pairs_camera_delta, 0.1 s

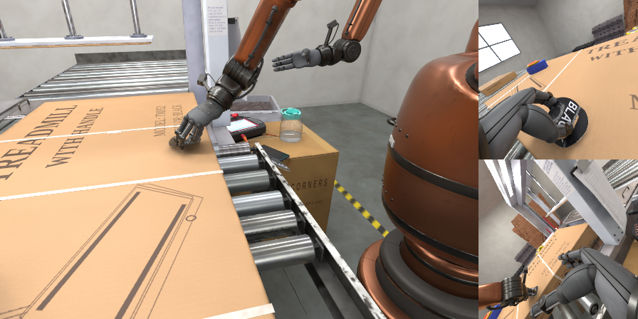R 149 -301 847, -60 36 -72, -77 -3 64, 81, tips 13 -10 103, 18 89 104, 3 90 105, -11 90 102. L -128 -43 680, -43 79 44, 39 -27 88, 26, tips 14 -22 104, 19 -60 105, 5 -61 105, -8 -34 49. Camera 1161, -1 -89 -46

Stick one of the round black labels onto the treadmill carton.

R: position x=-1 y=+0 z=+0 | L: position x=-3 y=+4 z=-2 rotation rx=-0.1 ry=+0.1 rz=-0.1 grip=-1 thumb thumb_x=+0 thumb_y=+0 thumb_z=+0 index index_x=+0 index_y=+0 index_z=+0 middle middle_x=+0 middle_y=+0 middle_z=+0 ring ring_x=+0 ring_y=+0 ring_z=+1
